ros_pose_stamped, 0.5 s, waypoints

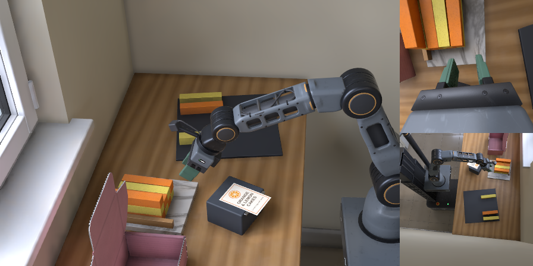R 610 35 112, 54 -4 -84, -6 -100 0, 38. Camera 388 1377 1292, 11 -78 -61, -99 -9 -6
pose: {position: {x: 0.6100, y: 0.0353, z: 0.1124}, orientation: {x: 0.958, y: -0.029, z: 0.284, w: 0.011}}
gripper: {position: 0.0379}

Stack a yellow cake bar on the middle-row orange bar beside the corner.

pose: {position: {x: 0.5538, y: -0.1394, z: 0.0946}, orientation: {x: 0.957, y: 0.041, z: 0.286, w: -0.011}}
